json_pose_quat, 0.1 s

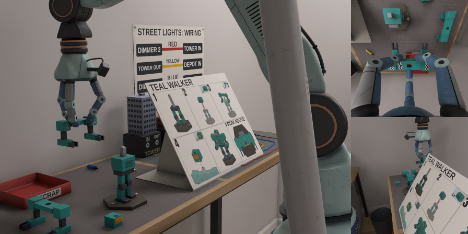R 452 155 197, -1 -1 -100, 49 87 -1, 33, tips 0 -24 146, 20 11 146, -23 12 147. Base. Camera -304 788 370, 59 -79 -17, -80 -60 -1
{"arm": {"position": [0.452, 0.155, 0.197], "rotation": [0.005, -0.252, -0.968, 0.005], "gripper": 0.033, "thumb": [0.000, -0.024, 0.146], "index": [0.020, 0.011, 0.146], "middle": [-0.023, 0.012, 0.147]}, "base": [0.000, 0.000, 0.000]}

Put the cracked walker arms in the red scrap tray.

{"arm": {"position": [0.495, 0.177, 0.177], "rotation": [0.002, -0.252, -0.968, 0.002], "gripper": 0.018, "thumb": [0.000, -0.021, 0.145], "index": [0.013, 0.010, 0.144], "middle": [-0.012, 0.007, 0.143]}}
